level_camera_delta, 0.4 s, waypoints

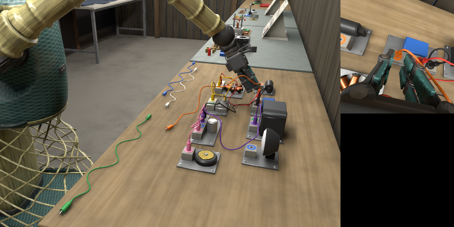R 332 429 1135, 54 82 -19, -31 -1 -95, 23. Base. Camera 501, 0 44 90, 100 0 0

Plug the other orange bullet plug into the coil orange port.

R455410498493488523507 B500500500
